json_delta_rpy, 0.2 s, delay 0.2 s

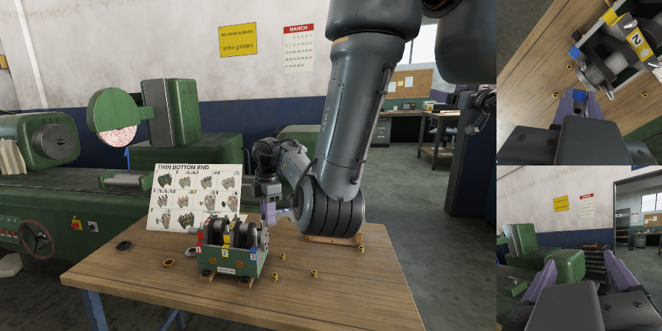R 535 -207 1333, 97 16 19, 14 -98 10, 80. L 362 393 997, 0 1 -100, 94 35 0, 22. Base. Camera -355 419 1370, 96 3 -28, 2 -100 -5

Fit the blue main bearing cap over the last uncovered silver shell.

{"left": {"position": {"x": -7.1, "y": 14.2, "z": 7.4}, "rotation": {"roll": -0.1, "pitch": 0.0, "yaw": 17.0}, "grip": 0.00}}
